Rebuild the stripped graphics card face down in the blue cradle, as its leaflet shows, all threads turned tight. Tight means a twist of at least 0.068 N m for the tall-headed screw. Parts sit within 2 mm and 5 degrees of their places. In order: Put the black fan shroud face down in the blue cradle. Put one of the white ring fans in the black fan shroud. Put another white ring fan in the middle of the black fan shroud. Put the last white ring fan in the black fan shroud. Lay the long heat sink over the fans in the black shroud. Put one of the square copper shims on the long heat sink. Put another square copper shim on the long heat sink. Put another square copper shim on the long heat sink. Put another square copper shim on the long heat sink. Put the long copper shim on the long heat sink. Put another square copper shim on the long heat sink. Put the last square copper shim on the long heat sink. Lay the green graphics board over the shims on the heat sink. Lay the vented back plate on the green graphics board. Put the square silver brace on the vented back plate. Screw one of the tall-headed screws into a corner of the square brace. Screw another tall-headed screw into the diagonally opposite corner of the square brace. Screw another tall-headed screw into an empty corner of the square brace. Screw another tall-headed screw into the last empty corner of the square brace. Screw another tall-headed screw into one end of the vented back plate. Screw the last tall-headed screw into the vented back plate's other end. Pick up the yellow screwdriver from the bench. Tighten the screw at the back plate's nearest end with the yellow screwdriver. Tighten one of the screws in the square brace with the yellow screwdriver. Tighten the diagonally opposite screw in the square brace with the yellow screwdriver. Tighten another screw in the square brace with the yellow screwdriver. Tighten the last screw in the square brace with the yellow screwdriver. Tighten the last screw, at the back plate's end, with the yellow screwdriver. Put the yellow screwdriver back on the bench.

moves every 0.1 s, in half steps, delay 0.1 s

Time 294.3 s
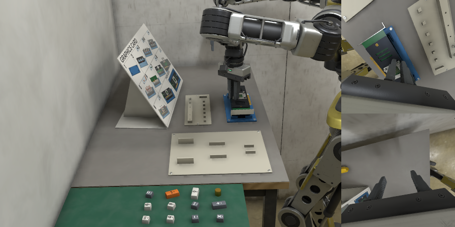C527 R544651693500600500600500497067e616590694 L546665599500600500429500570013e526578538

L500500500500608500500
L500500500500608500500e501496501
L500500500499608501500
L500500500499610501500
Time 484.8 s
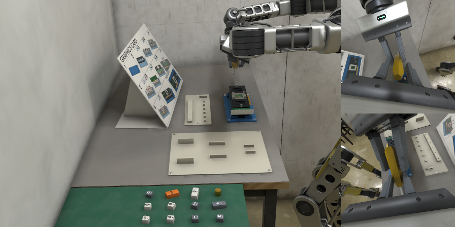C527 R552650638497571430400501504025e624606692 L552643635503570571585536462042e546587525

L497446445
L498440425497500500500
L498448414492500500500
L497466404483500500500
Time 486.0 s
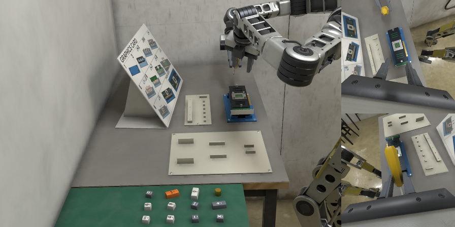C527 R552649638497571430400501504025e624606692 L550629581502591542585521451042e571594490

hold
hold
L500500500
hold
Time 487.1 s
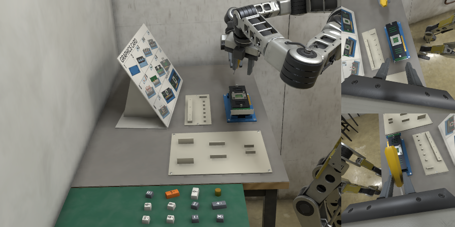C527 R553650638498574433400498501025e624605693 L550630577502592539585519450042e573594490

R522516512528486509500
R524516513530486508500
R524514513530484508500
R522514515528484506500
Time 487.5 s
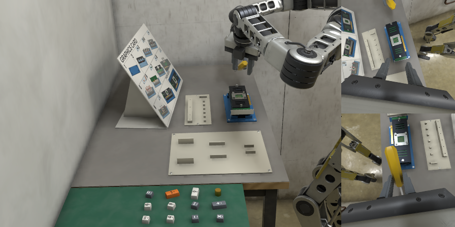C527 R558654641498587450401492491025e626600695 L550630577502592539585519450042e573594490

R522514515528484506500
R524514513530484505500
R524514513528484504500
R522514512530482502500
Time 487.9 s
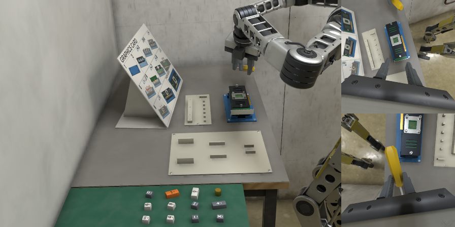C527 R563657644499595470403491477025e626595696 L550630577502592539585519450042e573594490

R522514512528482501500
R522510512525484501500
R520510512523486501500
R514506509517490500500
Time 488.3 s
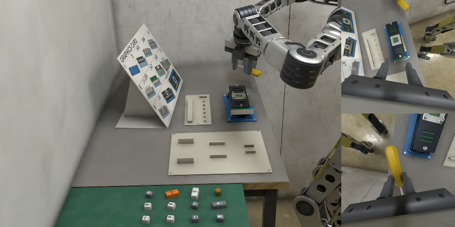C527 R567660646500599488407496464025e625591695 L550630577502592539585519450042e573594490

R508504506511494500500
R504502502506496500500
hold
R500500500
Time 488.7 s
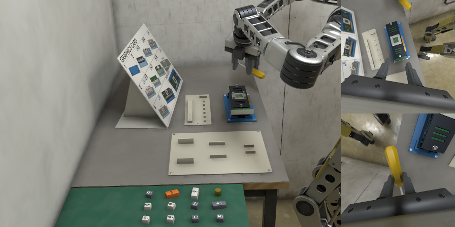C527 R570661648500600500409500457025e624589693 L550630577502592539585519450042e573594490

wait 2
B500500502
B502500508
B504500517
B506500526
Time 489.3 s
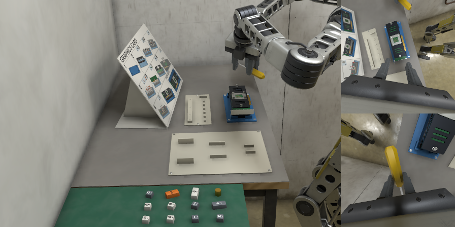C527 R570661647500600500410500456025e623589693 L550630576502592539585519451042e573594489

L499502499 B507500535
L500500497 B509500543
B511501550
R499500499 B512501557
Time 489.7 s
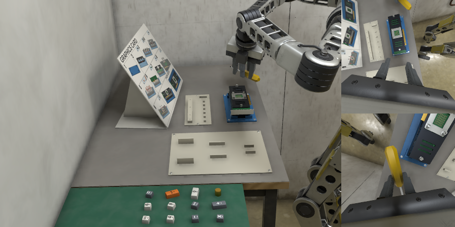C527 R562661640500600500415500448025e610589691 L549630567498592539590519460042e582594482

B513501563
L501500499 B514501568
B516501573
B516501576
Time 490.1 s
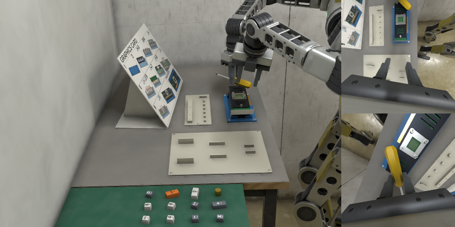C527 R549661623500600500426500433025e586589683 L550630550490592538596519478042e598594473

B517501579
R501498499 B517501580
B517501581
B517501581
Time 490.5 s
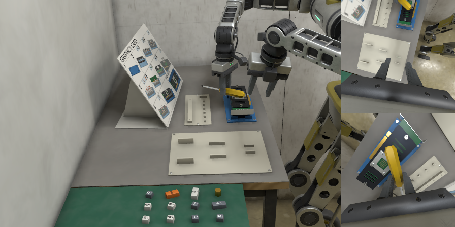C527 R538661603500600500442500419025e559589666 L555630531483592535598519498042e621594465

B517502579
B516502577
B515501573
B514500569
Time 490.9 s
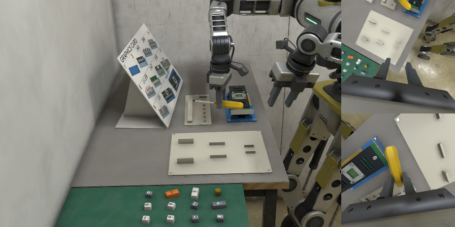C527 R532661577500600500463500407025e537589644 L566630512475592530596519522042e645594463

R500500500500500500500 B514501563
R500500500 B512501557
R500500500 B511501551
B509500544
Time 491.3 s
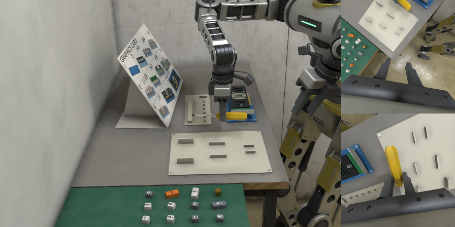C527 R532661552500600500485500401025e524589622 L579630496469592523588519543042e665594466

L499500501 B507500535
R499500501 B505500526
B504500518
R500500503 L499500501 B502500509
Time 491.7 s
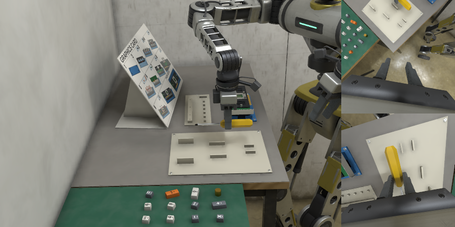C527 R534661541500600500495500400025e518589609 L587630490467592520583519552042e676594470

hold
hold
hold
hold
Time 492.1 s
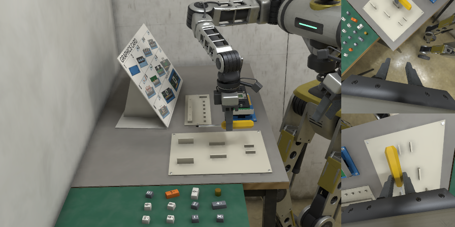C527 R534661539500600500498500400025e517589607 L588630489466592519582519554042e677594470

R498498516
R496498537
R493494565
R492492588
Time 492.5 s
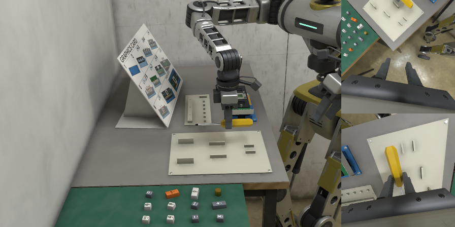C527 R534661543500600500498500400025e516589611 L588630489466592519582519554042e677594470

R491494600
R489496604
R489496604
R489498604
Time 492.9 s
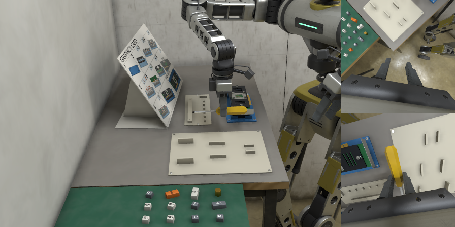C527 R532660563500600499498499400025e513587631 L588630489466592519582519554042e677594470

R489498604e517492605
R489498604
R490500606
R490500606
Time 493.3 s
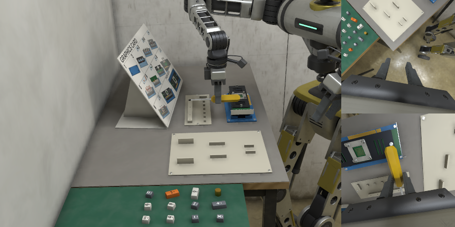C527 R529659586500600499498499400025e517586655 L588630489466592519582519554042e677595470

R489500604
R489500604
R489500604
R489500604
